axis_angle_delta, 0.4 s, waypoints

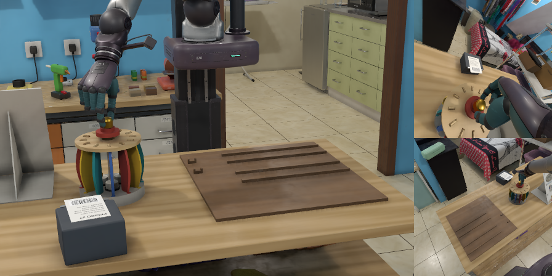R 621 -352 191, 0 0 -100, 87 -49 0, 18, tips 14 23 124, 16 68 125, 7 45 69, -10 41 62, -22 41 57. Base. Camera 1966 -396 561, -93 20 -30, 21 98 -3

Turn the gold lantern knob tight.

position: 0.0 -0.1 0.0; gripper: 0.5; thumb: -1.6 1.0 0.0; index: 1.5 -0.9 0.0; middle: 0.0 0.0 -0.1; little: 0.0 0.0 0.0
base: 0.0 0.0 0.0
